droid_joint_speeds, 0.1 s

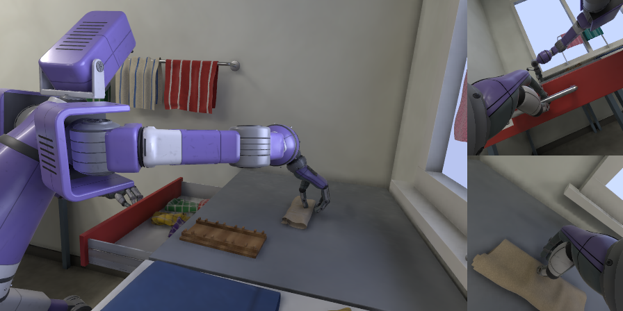R joints 129 42 -101 62 59 -80 94, 691 -394 809, 5 2 -100, 40 -92 0, 20, tips 15 28 125, 21 63 126, 4 63 125, -12 63 122. L joints 32 50 -14 92 141 -68 -94, 403 178 697, 5 -79 -62, -26 58 -77, 0, tips 14 -46 123, 21 -55 125, 4 -51 123, -12 -48 120. Torso joints 262. Base. Camera -190 -773 1157, 76 62 -21, 64 -76 6

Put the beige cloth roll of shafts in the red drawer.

[0.02, 0.00, 0.01, 0.00, 0.00, -0.01, -0.02, 0.79, 0.002, 0.013, -0.007, 0.000, 0.000, 0.000, 0.000, 0.000, 0.000, 0.000, 0.000, 0.000, 0.00, 0.00, 0.00, 0.00, 0.00, 0.00, 0.00, 1.00, 0.000, 0.000, 0.000, 0.000, 0.000, 0.000, 0.000, 0.000, 0.000, 0.000, 0.000, 0.000, 0.000, 0.000, 0.000, 0.00]
